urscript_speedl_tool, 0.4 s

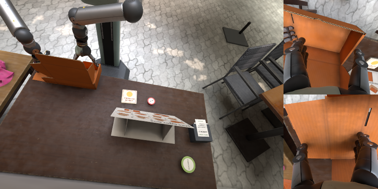R -530 863 583, -4 100 0, 100 4 -7, 126, tips 0 -76 145, 23 75 146, 0 75 146, -23 75 146. L -266 756 609, -5 98 -17, 99 6 8, 126, tips 0 76 145, 23 -74 147, 0 -74 147, -23 -74 147. Base. Camera 883, 14 87 47, 99 -16 0

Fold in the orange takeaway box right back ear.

speedl(in_tool([-0.001, 0.001, 0.000, 0.00, 0.00, 0.00]), a=5) # right
rq_move(0) # right
set_thumb([0.000, 0.000, 0.000]) # right
set_index([0.000, 0.000, 0.000]) # right
set_middle([0.000, 0.000, 0.000]) # right
set_ring([0.000, 0.000, 0.000]) # right
speedl(in_tool([0.004, -0.027, 0.055, -0.04, -0.01, 0.01]), a=5) # left
rq_move(1) # left
set_thumb([0.000, 0.000, 0.000]) # left
set_index([0.000, 0.000, 0.000]) # left
set_middle([0.000, 0.000, 0.000]) # left
set_ring([0.000, 0.000, 0.000]) # left
set_base([0.000, 0.000, 0.000])
